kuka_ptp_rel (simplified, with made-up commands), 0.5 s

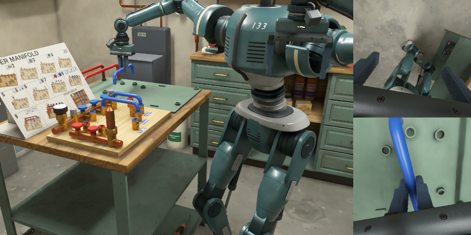R joints 47 114 -71 88 107 -70 -60, 222 -664 981, 0 -1 -100, 57 -82 1, 14. L joints 128 78 -87 129 -57 115 -86, 270 309 1186, 0 1 -100, 58 -82 0, 110. Torso joints 431. Base. Camera 968 781 1399, -55 -74 -39, -81 59 0

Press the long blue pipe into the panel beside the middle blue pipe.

R: PTP_REL {A1 -0.03, A2 -1.83, A3 14.17, A4 11.54, A5 -3.48, A6 -10.22, A7 -3.54}
R: GRIP(7.4)
